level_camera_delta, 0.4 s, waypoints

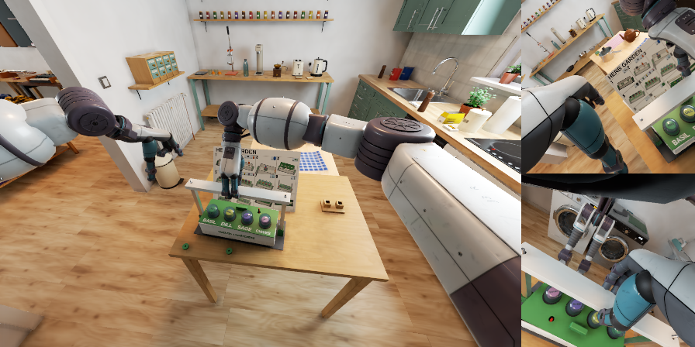R -90 454 447, 1 100 0, -21 0 -98, 38, tips 21 28 153, 33 87 155, 9 87 154. L -330 370 486, 0 100 0, -32 0 -95, 85, tips 21 13 152, 21 -130 153, 8 -55 93. Base. Camera 714, 0 65 76, 100 0 0

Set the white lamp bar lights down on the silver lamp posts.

R500501500500500500488t500499500i500501500m500501500 L491510483500496500486t500491501i500509502m500500501 B500500500
